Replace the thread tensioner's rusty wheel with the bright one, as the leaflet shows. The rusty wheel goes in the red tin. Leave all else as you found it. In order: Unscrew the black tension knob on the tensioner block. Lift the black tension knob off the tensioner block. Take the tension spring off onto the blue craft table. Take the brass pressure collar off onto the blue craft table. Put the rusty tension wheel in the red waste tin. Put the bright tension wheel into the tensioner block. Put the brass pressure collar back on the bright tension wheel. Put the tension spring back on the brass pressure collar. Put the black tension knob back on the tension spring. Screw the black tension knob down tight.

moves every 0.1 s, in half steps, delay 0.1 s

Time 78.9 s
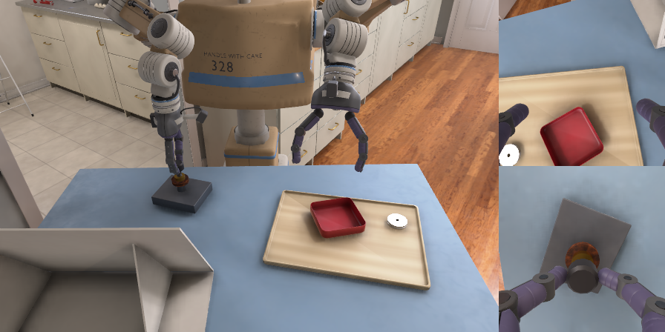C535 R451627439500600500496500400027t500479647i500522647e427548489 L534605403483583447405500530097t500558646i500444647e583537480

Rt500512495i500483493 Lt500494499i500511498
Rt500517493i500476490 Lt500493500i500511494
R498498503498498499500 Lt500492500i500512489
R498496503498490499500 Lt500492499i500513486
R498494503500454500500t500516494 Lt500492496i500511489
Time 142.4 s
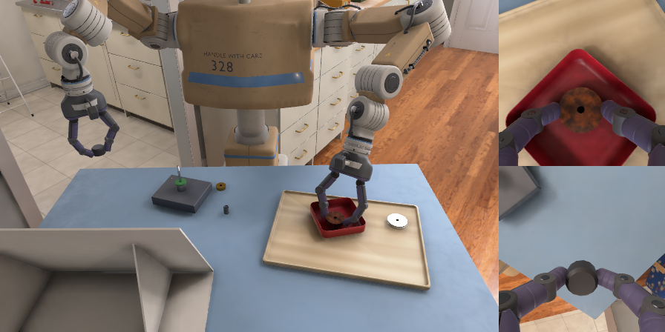C535 R405616441500600500416500445022t500480645i500519646e404537499 L542648410470586458419500558036t500526646i500473646e598561475

L501494503t500504500i500496500
L501492503
L499474502t500503500
L499456502t500502500
L500452504t500502500
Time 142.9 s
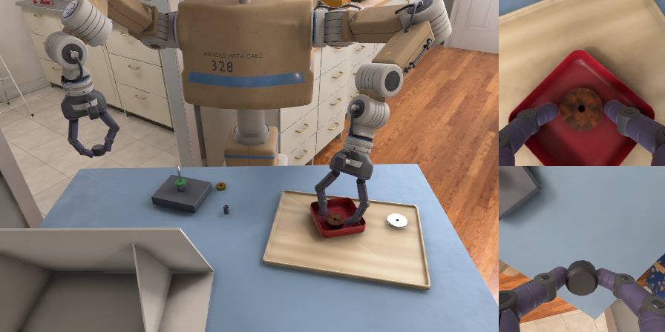C535 R405616441500600500416500445022t500480645i500519646e404537499 L542644409470586458419500558044t500530646i500469646e598559476

L501460503
L499474502
hold
hold
hold
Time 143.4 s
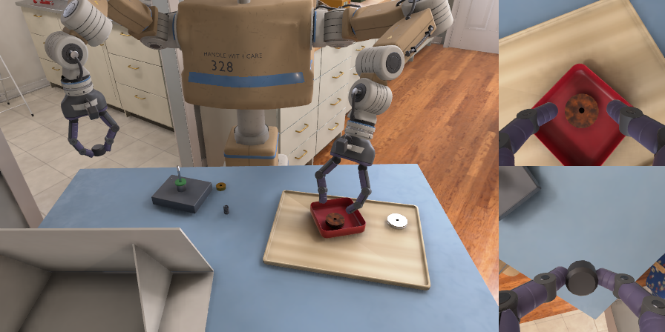C535 R405616441500600500416500445022t500480645i500519646e404537499 L542638410470586458419500558046t500532646i500469646e598556477

Li500499500
Lt500507502i500493502
Lt500519504i500480503
Lt500531503i500466502
Lt500534498i500464498
Lt500524497
